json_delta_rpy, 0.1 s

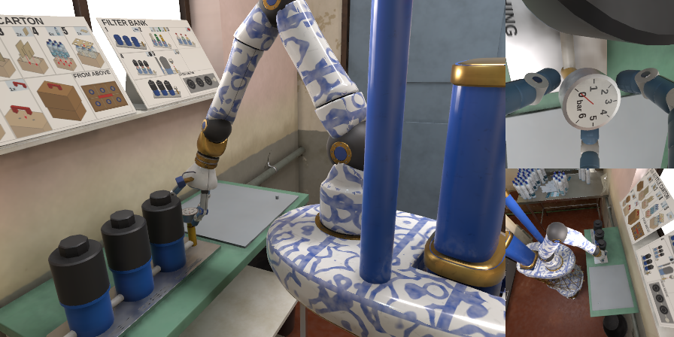R 474 121 106, 28 24 -93, 93 -32 19, 53, tips 0 -36 146, 29 18 146, -29 17 147. Base. Camera -276 679 541, 64 -70 -32, -75 -66 -5

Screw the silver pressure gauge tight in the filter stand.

{"arm": {"position": {"x": 0.2, "y": -1.3, "z": 2.4}, "rotation": {"roll": 0.0, "pitch": 0.1, "yaw": 11.5}, "grip": 0.40}}
